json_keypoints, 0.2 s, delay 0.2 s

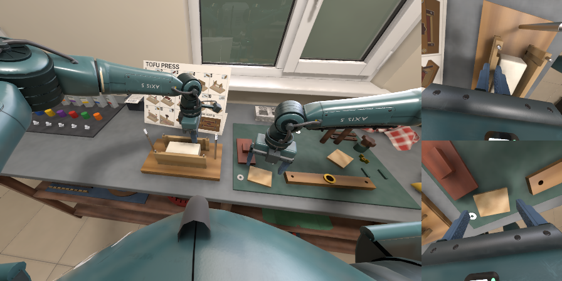R 368 -213 70, 0 1 -100, -41 -91 -1, 95. L 502 24 90, 0 -1 -100, -98 19 0, 11. Base. Camera 109 -6 482, 69 -6 -72, -8 -100 0
{"right": {"points": [367.1, -213.5, 190.0, 391.4, -160.4, 70.4, 343.6, -265.4, 69.7]}, "left": {"points": [502.2, 25.4, 210.5, 487.2, 27.1, 90.4, 517.7, 21.2, 90.5]}, "base": [0.0, 0.0, 0.000]}

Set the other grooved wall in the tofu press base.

{"right": {"points": [367.3, -213.5, 189.9, 391.5, -160.4, 70.2, 343.7, -265.4, 69.5]}, "left": {"points": [502.1, 25.3, 210.5, 479.8, 28.5, 90.4, 525.0, 19.8, 90.6]}}
